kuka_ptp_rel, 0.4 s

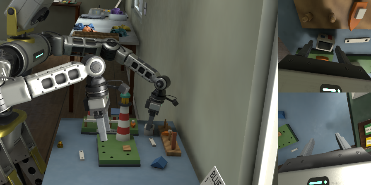R joints 76 71 -60 103 -96 96 25, 453 -370 248, 21 2 -98, 9 -100 0, 70. L joints 89 27 -124 49 -63 75 15, 535 281 45, -21 0 -98, -1 -100 0, 74. Torso joints 392. Base. Camera 680 -1564 728, -11 96 -28, 99 13 6

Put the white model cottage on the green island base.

L: PTP_REL {A1 -2.50, A2 -1.21, A3 0.25, A4 -2.63, A5 -0.04, A6 -1.09, A7 -1.01}
